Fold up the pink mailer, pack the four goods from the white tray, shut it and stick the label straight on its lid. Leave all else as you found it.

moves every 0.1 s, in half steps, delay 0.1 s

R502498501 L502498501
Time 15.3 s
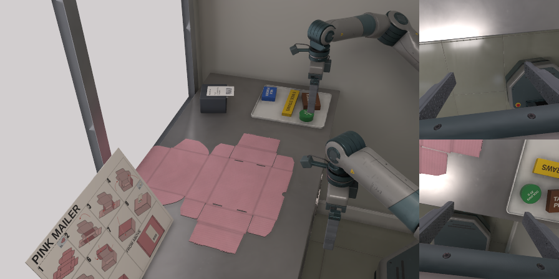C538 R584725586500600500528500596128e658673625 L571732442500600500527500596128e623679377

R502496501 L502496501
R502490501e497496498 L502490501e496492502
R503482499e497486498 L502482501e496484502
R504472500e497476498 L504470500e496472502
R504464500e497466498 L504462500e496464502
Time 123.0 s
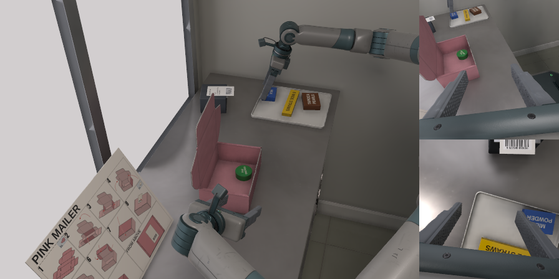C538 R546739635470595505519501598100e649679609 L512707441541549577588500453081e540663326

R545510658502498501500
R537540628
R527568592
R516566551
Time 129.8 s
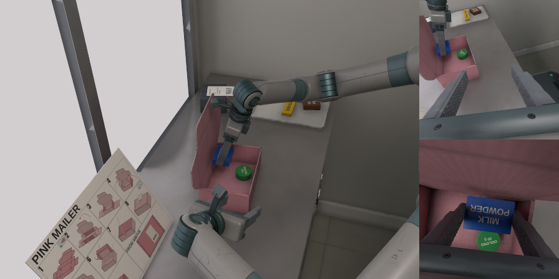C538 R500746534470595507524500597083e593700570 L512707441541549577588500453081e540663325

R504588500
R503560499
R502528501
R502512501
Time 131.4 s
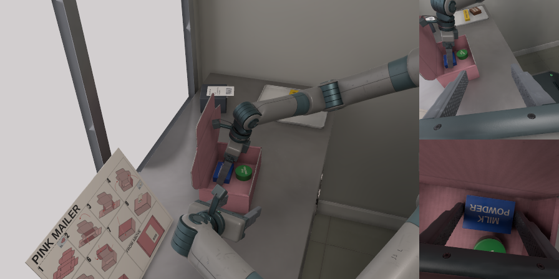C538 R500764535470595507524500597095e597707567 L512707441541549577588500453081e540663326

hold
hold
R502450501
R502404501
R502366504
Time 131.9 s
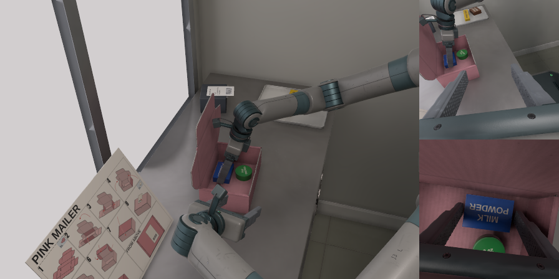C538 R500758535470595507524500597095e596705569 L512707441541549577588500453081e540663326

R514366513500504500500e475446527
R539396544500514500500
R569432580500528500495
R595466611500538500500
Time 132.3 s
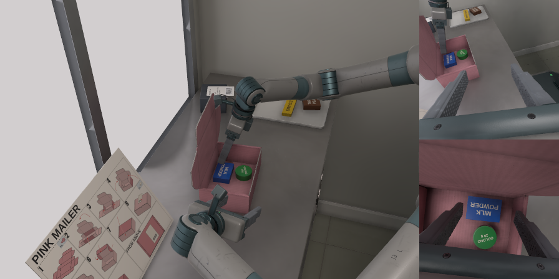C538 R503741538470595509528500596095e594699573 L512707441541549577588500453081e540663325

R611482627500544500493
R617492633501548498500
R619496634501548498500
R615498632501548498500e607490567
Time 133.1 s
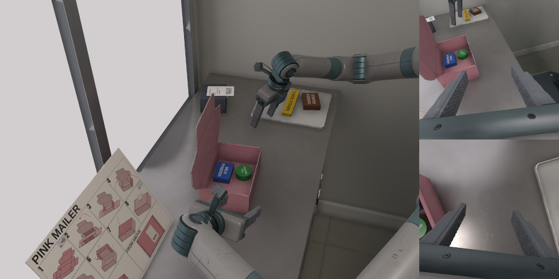C538 R539738580478595522572501569085e627698595 L512707441541549577588500453081e540663325

R618502631501548498500
R618502631501548498500
R618502631501548498500e611452539
R618500631500546500500
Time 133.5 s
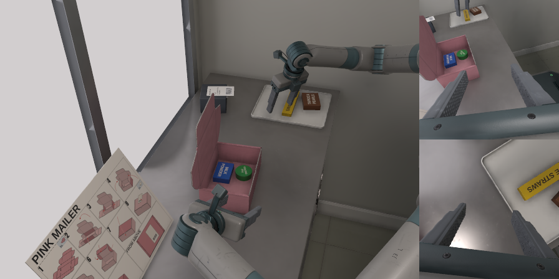C538 R558739601485595527588500548085e647693603 L512707441541549577588500453081e540663326

R618500631500546500500
R618500631500548500500
R617502628501548498500
R616502627503546499500
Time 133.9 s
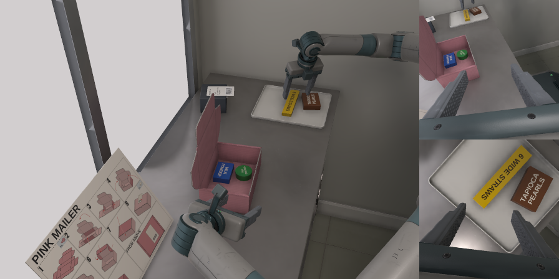C538 R577739623493595529597500522085e665683608 L512706441541549577588500453081e540663326

R609510619503544499500
R589538598502536501500
R565568570500526500500
R540564539500516500500
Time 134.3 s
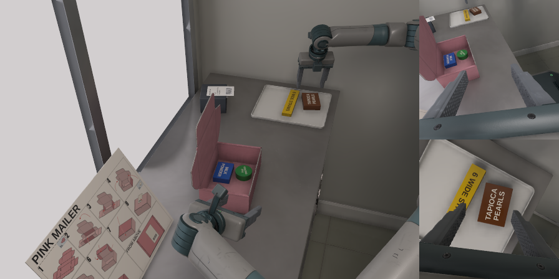C538 R594743641500595530600500499085e678674610 L512706441541549577588500453081e540663326

R519538518
hold
hold
hold
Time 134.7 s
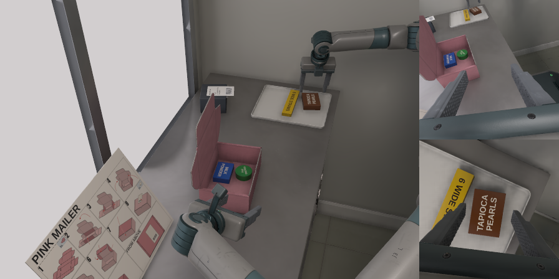C538 R597750645502595530600500494085e680675610 L512707441541549577588500453081e540663326

hold
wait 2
R500498496
hold
hold
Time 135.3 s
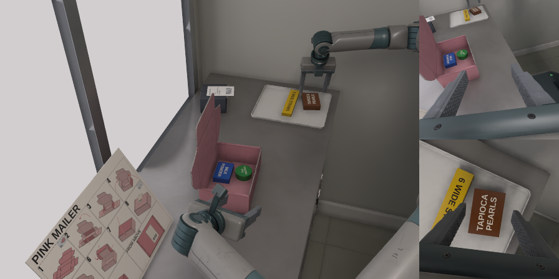C538 R597750645502595531600500494085e680675610 L512707441541549577588500453081e540663326

hold
hold
R497526498500500500497
R494554499
R495570497500502500496
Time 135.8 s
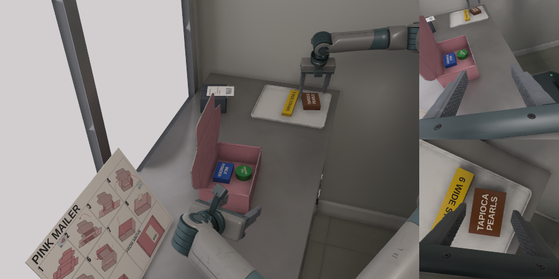C538 R597751645502595530600500494082e679675609 L512706441541549577588500453081e540663326

R498566499501502498496
R501548498
R503532499502500501497
hold
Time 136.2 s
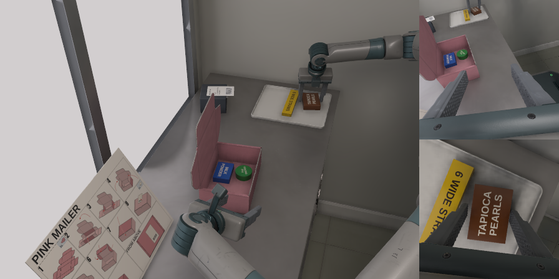C538 R596762645503595530600500493075e677682607 L512707441541549577588500453081e540663326

R503506499502500501497
hold
R500498500500500500497
hold
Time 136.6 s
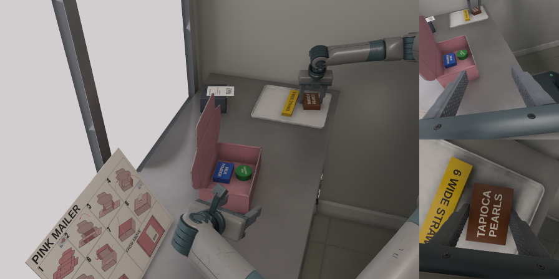C538 R596763645502595531600500493070e677684607 L512707441541549577588500453081e540663326

R500498500500500500497
R501498498
R501494498500500500497
R501472498
R501444498
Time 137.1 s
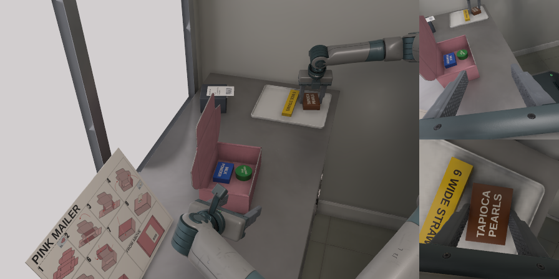C538 R596763645502595531600500493069e677684607 L512707441541549577588500453081e540663326

R501404498e506448517
R498380492500498500500
R487378474500492500500
R469398450500484500500
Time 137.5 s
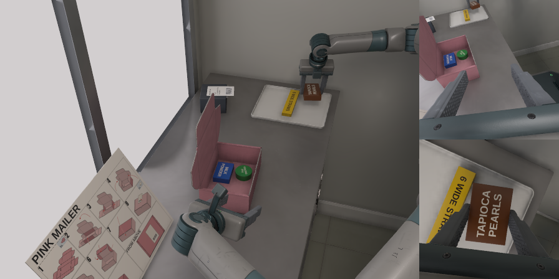C538 R595746644502595531600500494069e678674610 L512706441541549577588500453081e540663326

R446434413500474500500
R425462387500466500500
R412484365500460500500
R406490355500458500500
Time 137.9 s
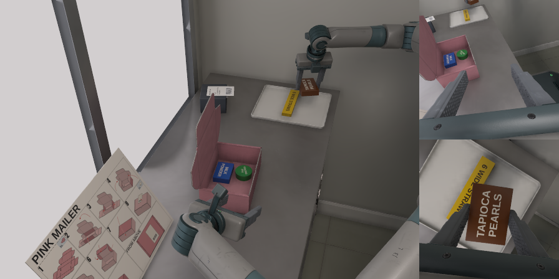C538 R587738630498595531600500508069e675675610 L512707441541549577588500453081e540663326

R405492352500458500500
R405492352500456500500
R404494351499456502500
R404494351499456502500e389552468
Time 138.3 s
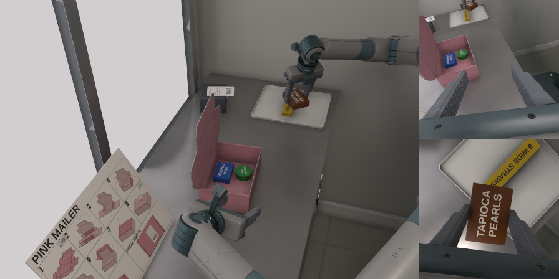C538 R571737607490595530595499532069e661687607 L512707441541549577588500453081e540663326

R404494351499456502500e383528474
R405492352500456500500e379508478
R405492352500456500500e374500473
R408494352498456499500e373494468
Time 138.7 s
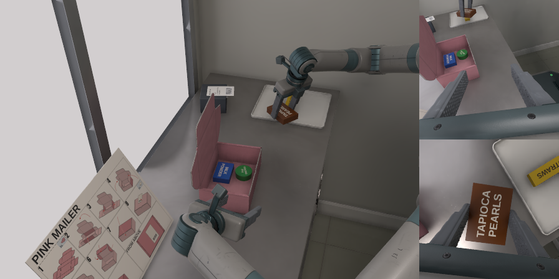C538 R553737580483595526582499557069e637693601 L512707441541549577588500453081e540663326

R408496352497456501500e374492462
R408496352497456501500e374498450
R405496352499456502500
R405498352499456502500
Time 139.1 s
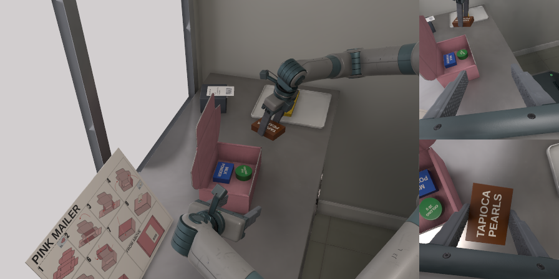C538 R539737559478595521568500574069e622692596 L512707441541549577588500453081e540663326

R405500352499456502500
R408500352499456502500
R408500352499456502500
R409502354499458502500e397494407
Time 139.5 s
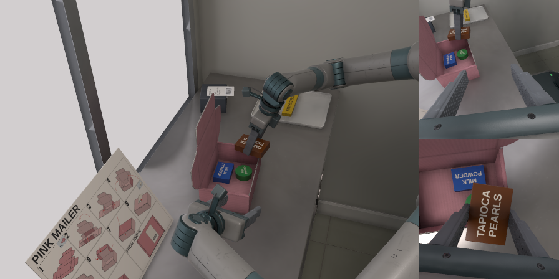C538 R523737534473595515548500588069e602695584 L512707441541549577588500453081e540663326

R414514365499460502500
R427524383499466502500
R453524422499476502500
hold
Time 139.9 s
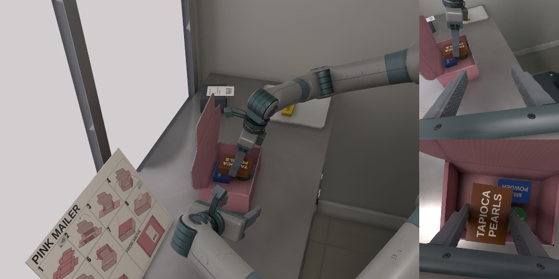C538 R509740513471595509527500596069e587694569 L512707441541549577588500453081e540663326

R495504488
hold
hold
hold
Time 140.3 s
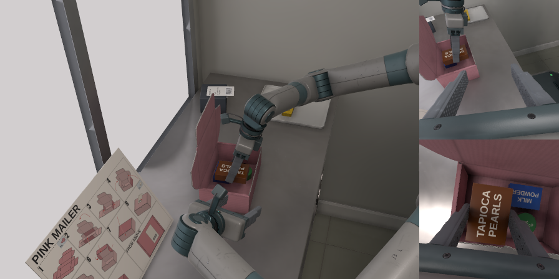C538 R507741510470595507524500597069e585695565 L512707441541549577588500453081e540663326

hold
hold
R504496505
hold
hold
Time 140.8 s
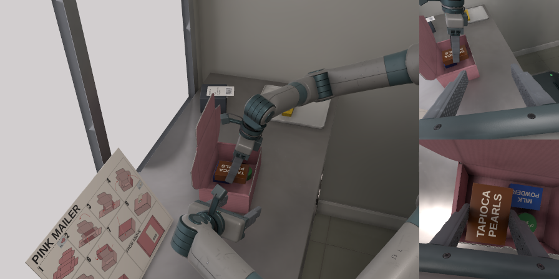C538 R507741510470595507524500597069e585695565 L512707441541549577588500453081e540663326

R503498502
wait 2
R502536501
R502574501
R504606500
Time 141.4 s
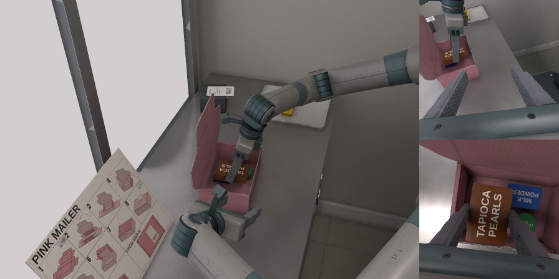C538 R507744510470595507524500597069e586697565 L512707441541549577588500453081e540663326

R503608502
R504588500e517532487
R504558500
R502528501
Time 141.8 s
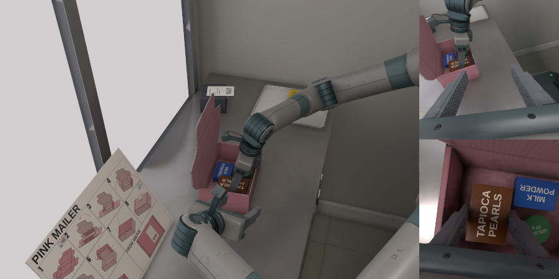C538 R507760510470595507524500597069e589703563 L512707441541549577588500453081e540663326

hold
R502504501
R502500501500500500511
hold
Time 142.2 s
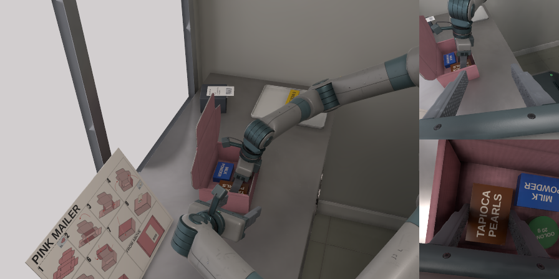C538 R507764510470595507524500597069e590704563 L512707441541549577588500453081e540663326

hold
hold
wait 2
R502450501
R503402502
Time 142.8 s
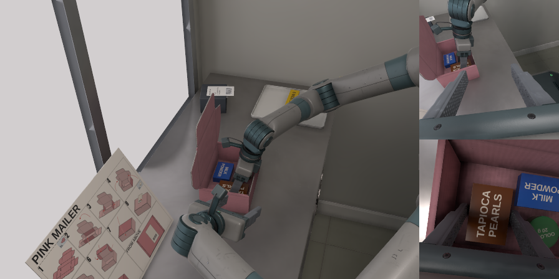C538 R507764510470595507524500597080e590704563 L512707441541549577588500453081e540663326

R503364506500498500500
R512364516501494498490
R531398555501482498500
R552436597502470497485e549450598
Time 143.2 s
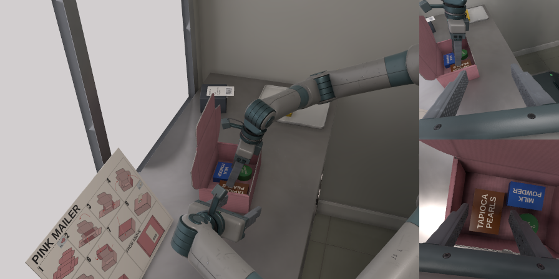C538 R508742512470595507521500598070e587695568 L512707441541549577588500453081e540663326

R570470633503460495500
R578486652503454495500
R581492656501450494500
R581494656501450494500
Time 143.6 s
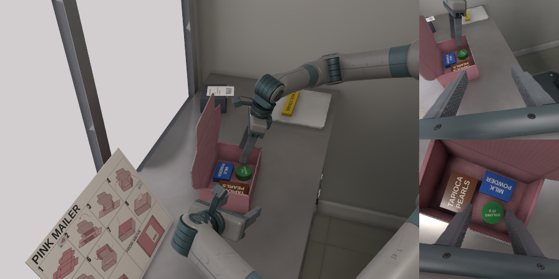C538 R520738535471596501496498600060e604688588 L512707441541549577588500453081e540663326

R582496654502450492500
R583498655504450493500
R582498657504450493500
R584498658503450495500
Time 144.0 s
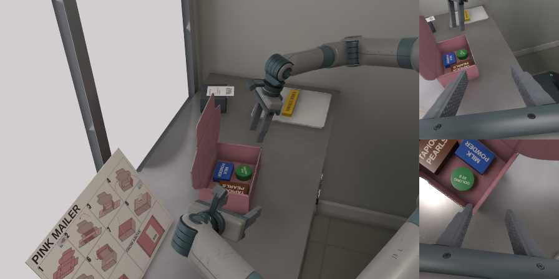C538 R531738557475597496472497596060e619682600 L512707441541549577588500453081e540663325

R582500657503450495500
R582502657503450495500
R582502657503450495500
R581504658506448494500e575454525
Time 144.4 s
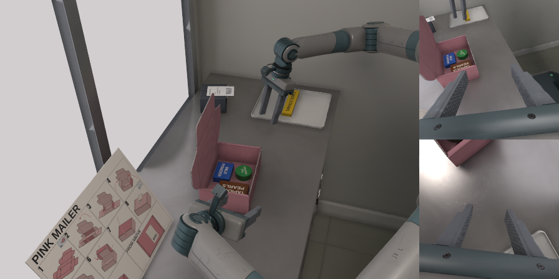C538 R545738583480598491446497584060e639674610 L512707441541549577588500453081e540663326

R582504657505448496500
R582502657505448496500
R584502658504450493500
R584502658504450493500
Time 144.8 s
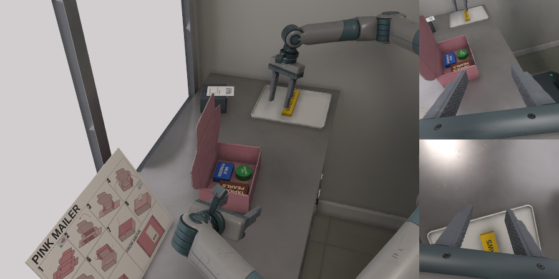C538 R558739609486598487424498565060e651667613 L512707441541549577588500453081e540663326

R582504654504450493500
R579512647505452496500
R564542621505460496500
R548570588504470498500
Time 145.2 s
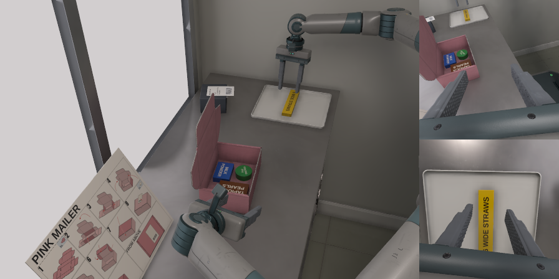C538 R571741634493599486409500542060e655664614 L512707441541549577588500453081e540663326

R527566548
hold
hold
R503502499
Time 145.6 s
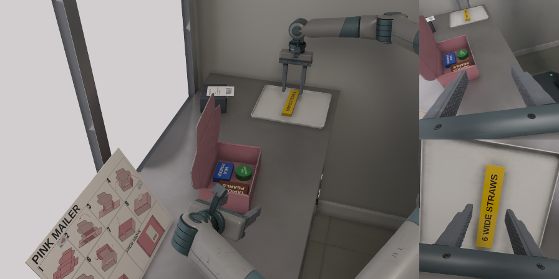C538 R576750643496599486405500533060e653668613 L512707441541549577588500453081e540663326

hold
hold
R501526498
R501552498e480516495
